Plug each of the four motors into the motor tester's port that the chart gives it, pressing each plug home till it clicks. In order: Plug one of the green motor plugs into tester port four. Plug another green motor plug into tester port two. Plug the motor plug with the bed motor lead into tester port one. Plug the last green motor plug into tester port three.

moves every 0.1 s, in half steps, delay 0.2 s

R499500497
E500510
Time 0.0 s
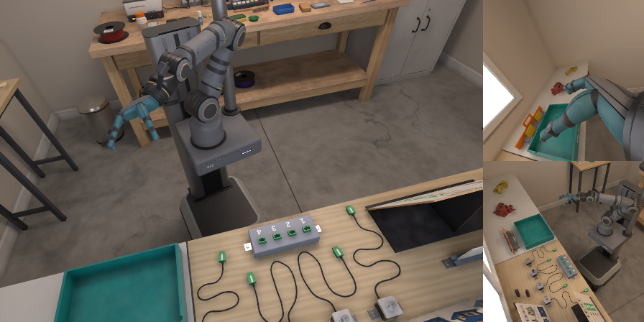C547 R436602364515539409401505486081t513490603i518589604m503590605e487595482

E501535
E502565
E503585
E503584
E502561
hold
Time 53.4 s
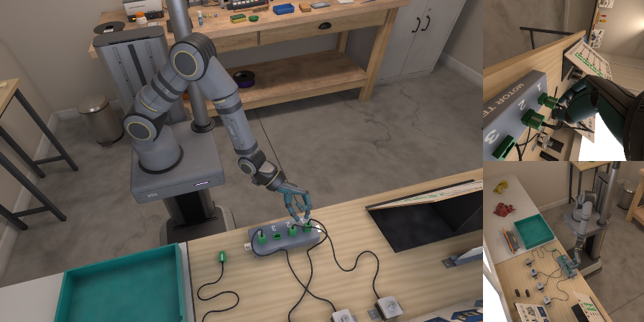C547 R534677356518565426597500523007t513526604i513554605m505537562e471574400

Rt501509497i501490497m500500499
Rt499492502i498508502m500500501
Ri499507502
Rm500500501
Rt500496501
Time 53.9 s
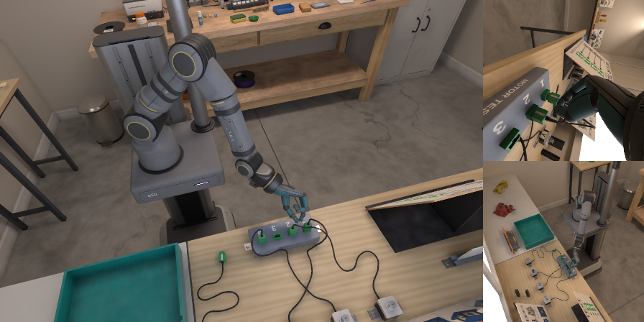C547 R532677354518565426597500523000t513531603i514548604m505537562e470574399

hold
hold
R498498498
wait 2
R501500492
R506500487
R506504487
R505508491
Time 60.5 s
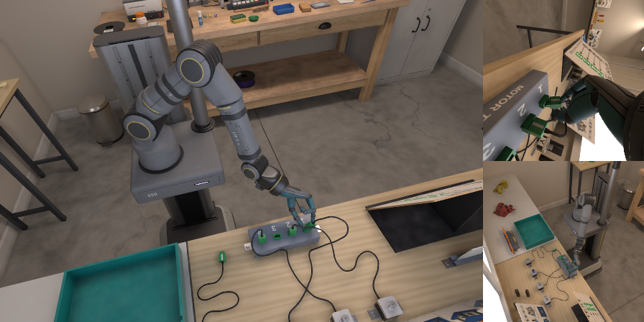C547 R537679354520564426597497524012t513524604i512560606m505537562e474577398

R491504495
R490502497t500496500i503487496
R492502497i503489496
R494502497i503490497
Ri503492498
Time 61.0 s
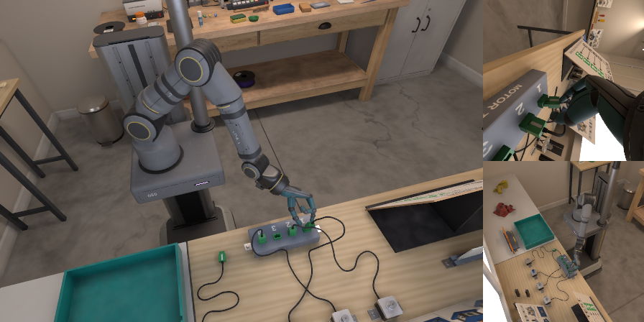C547 R537679354519564426597498524015t512519604i512557604m505537562e473576399

R496502497i502494499
R498502498i502495499
Ri501496499
R498502498i501498500
R496502497i500499500
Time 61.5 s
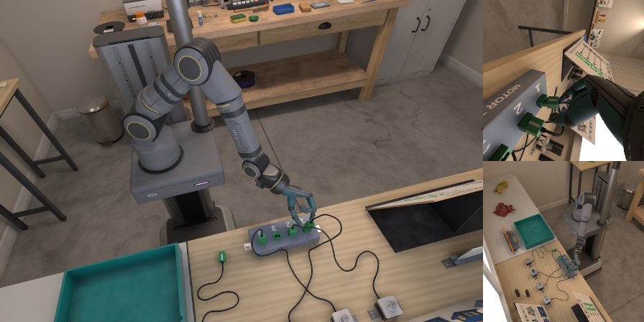C547 R538678354518565426597499523016t512517604i514555604m505537562e473576399

Ri500500501
Ri500501501
Ri500502501
Ri500502500
Ri500502500
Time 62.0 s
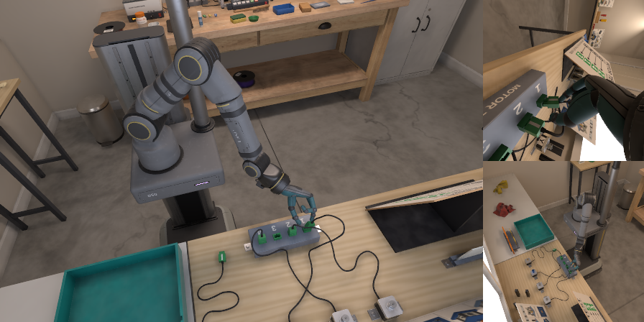C547 R538678354518565426597500523017t512517604i514557605m505537562e473576399

hold
Ri499501500
Ri499501500
Ri499501500
hold
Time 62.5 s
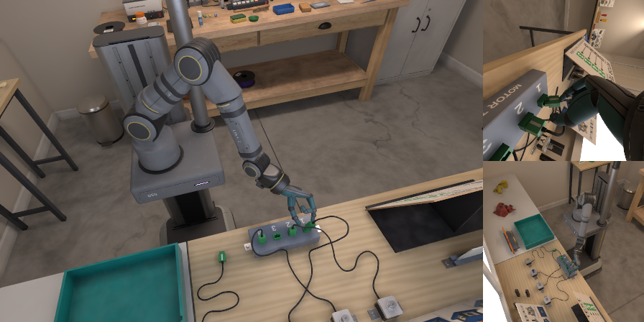C547 R537678354518565426597500523019t512517604i514560605m505537562e473576399

Ri500501500
hold
hold
hold
R499498504495500503500
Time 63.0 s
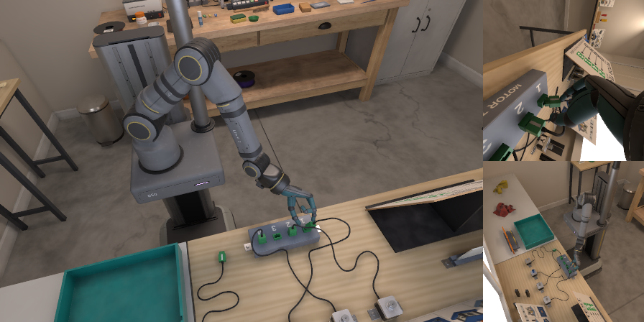C547 R537678354518565426597500523019t512517604i513561605m505537562e473576399

R501498510489500509500
R502498514481500518500
R506500517476498527500
R508502513475498535500
R511506510476498539500
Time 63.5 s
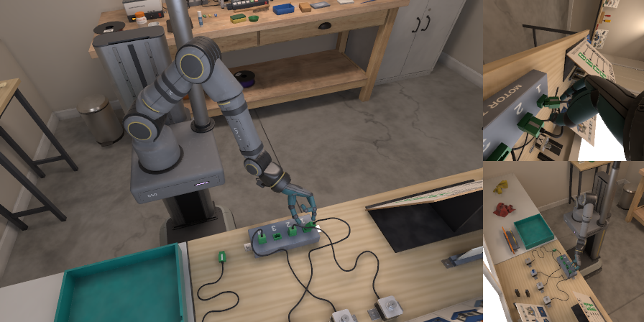C547 R538678355515562423597505523019t512517604i513562605m505537562e473576402

R511508506480498542500
R514508504482498542500
R514508500485496536500
R512508498486496528500
R508508489491498519500
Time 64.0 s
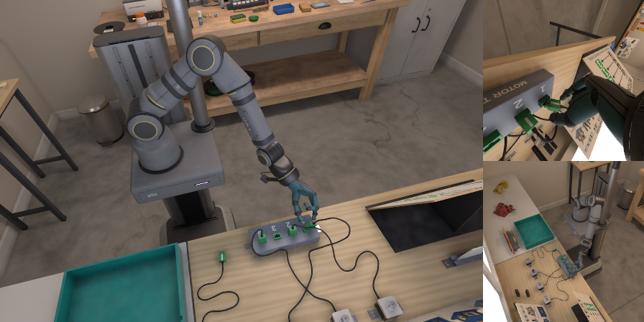C547 R539679357501551414592533521019t512517604i513562605m505537562e477581416

R503510480
R501510478497500504500
R499508480
hold
R499502492
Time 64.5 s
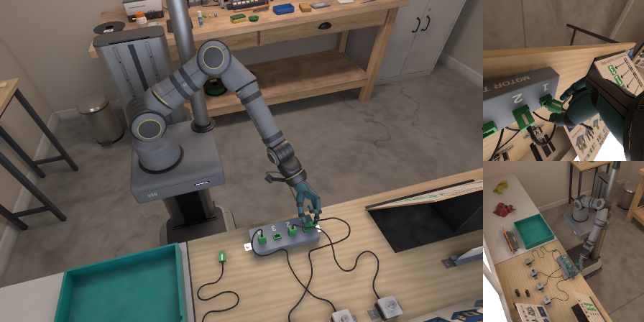C547 R541681355496546411586547520019t512517604i513562605m505537562e480589426

hold
Rt501503500i500497500
Rt501505500i500495500
Rt500505500
Rt500504500i500495500
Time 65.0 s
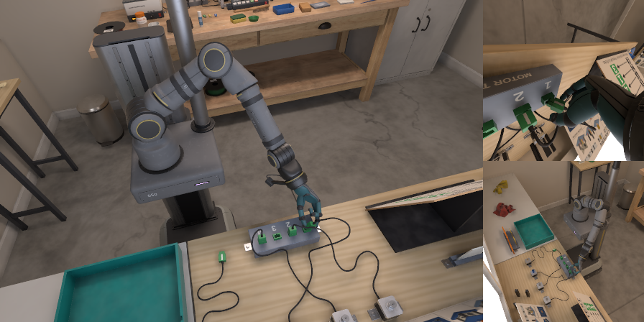C547 R541682353496545411586547520019t512518604i513561605m505537562e481589424

Rt500503500i499500500
Rt500503500i500501500
Rt500503500
Rt500504500i500501500
Rt500504500
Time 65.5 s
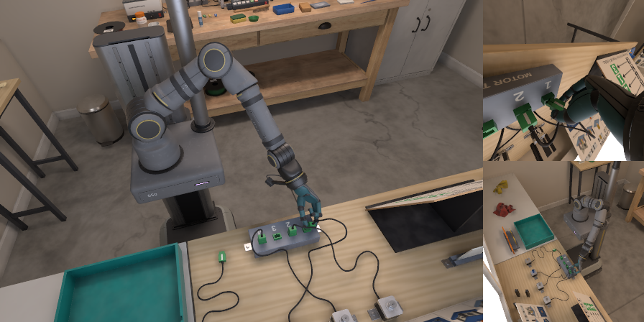C547 R541682353496545411586547520011t513523604i513557605m505537562e481589424

Rt499500500i500499500
Rt501507498i501491498m500500499
Rt502515495i502483495m500500497
Rt502522491i503478492
Rm500500497
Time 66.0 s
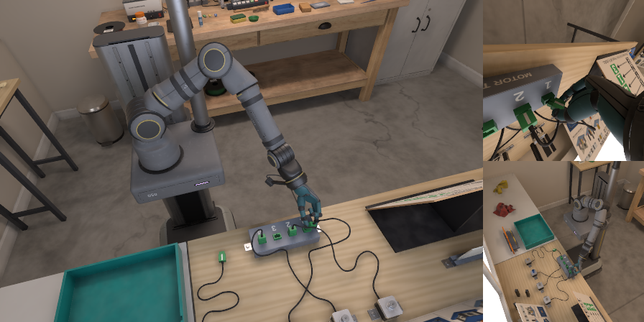C547 R541682353496545411586547520008t513526604i513557605m505537562e481589424

Ri503479492m500500497
hold
Ri504479492m500500497
hold
hold
R494498497499498492500m500500498
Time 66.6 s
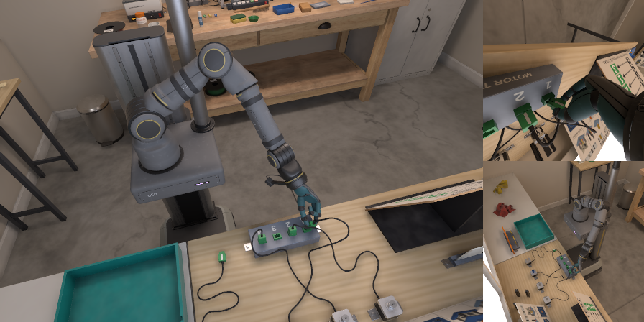C547 R541682353496545411586547520006t513528604i512555605m505537557e481589424

R490494497498494482500
R490490497498492469500
R492488499499492462500t504520492m500501498
R492488501500494456500
R492490501500494454500
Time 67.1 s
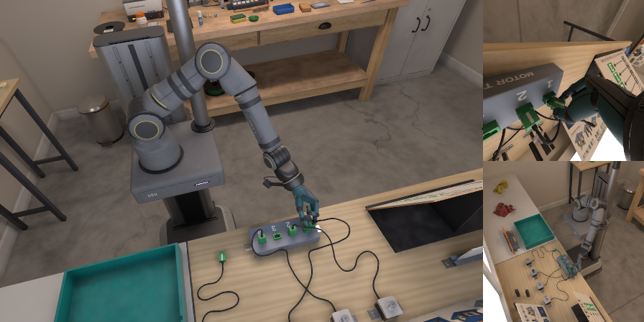C547 R540681353501545411589541521006t512528604i515555605m505537554e480585416

R490494501498496453500
R490496501500496456500
R488498500500496458500
R488500498501498462500
R490500499501498464500
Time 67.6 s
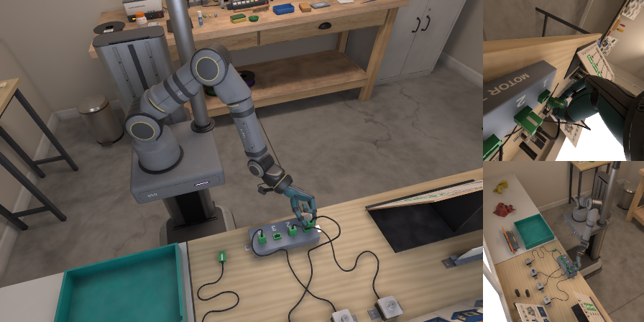C547 R539679353517541411596513524006t513528604i515555605m505538552e479583408

R490500499502500468500
R492500499501500476500
hold
hold
hold
